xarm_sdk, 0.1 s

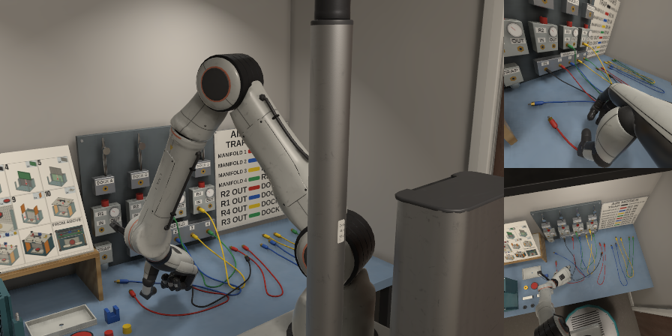R 619 63 34, 36 11 -93, 28 -96 0, 10, tips 24 44 155, 25 89 156, 9 62 105, -14 57 94, -31 56 85. Base. Camera -507 652 689, 75 -61 -25, -63 -77 -1
arm.set_servo_cartesian([619.2, 63.2, 33.7, -180.0, -22.3, 16.2])
arm.set_gripper_position(61)
arm.move_thumb(23.7, 44.1, 155.1)
arm.move_index(24.8, 88.7, 156.2)
arm.move_middle(9.0, 61.8, 105.4)
arm.move_ring(-13.8, 57.4, 94.0)
arm.move_little(-30.5, 55.5, 84.9)
base.move(0.0, 0.0, 0.0)

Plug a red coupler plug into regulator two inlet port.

arm.set_servo_cartesian([629.9, 67.1, 51.9, -179.9, -23.5, 14.7])
arm.set_gripper_position(63)
arm.move_thumb(23.7, 44.6, 154.8)
arm.move_index(24.6, 88.6, 156.0)
arm.move_middle(8.9, 62.2, 105.0)
arm.move_ring(-13.9, 57.6, 93.6)
arm.move_little(-30.3, 55.6, 84.8)
base.move(0.1, 0.0, 0.0)
